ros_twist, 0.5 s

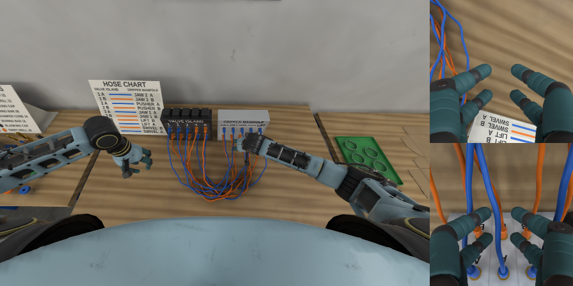R 481 -140 936, 47 -1 -88, 2 100 0, 23, tips 19 -20 131, 19 19 131, -19 19 131, -19 -19 131. L 327 286 1051, 0 0 -100, -34 94 0, 22, tips 19 19 131, 19 -19 131, -19 -19 131, -19 19 131. Base. Head 0 60. Camera 120 1 1575, 51 0 -86, 0 -100 0

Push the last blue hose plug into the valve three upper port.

right_twist: {linear: {x: 0.025, y: 0.002, z: -0.046}, angular: {x: 0.00, y: 0.00, z: 0.00}}
right_gripper: {position: 0.022}
right_thumb: {thumb_x: 0.000, thumb_y: 0.001, thumb_z: -0.002}
right_index: {index_x: 0.000, index_y: 0.000, index_z: 0.000}
right_middle: {middle_x: 0.000, middle_y: 0.000, middle_z: 0.000}
right_ring: {ring_x: 0.000, ring_y: 0.000, ring_z: 0.000}
left_twist: {linear: {x: -0.001, y: 0.000, z: 0.000}, angular: {x: 0.00, y: 0.00, z: 0.00}}
left_gripper: {position: 0.022}
left_thumb: {thumb_x: 0.000, thumb_y: 0.000, thumb_z: 0.000}
left_index: {index_x: 0.000, index_y: 0.000, index_z: 0.000}
left_middle: {middle_x: 0.000, middle_y: 0.000, middle_z: 0.000}
left_ring: {ring_x: 0.000, ring_y: 0.000, ring_z: 0.000}
cmd_vel: {linear: {x: 0.000, y: 0.000}, angular: {z: 0.000}}
head: {pan: 0.00, tilt: 0.00}
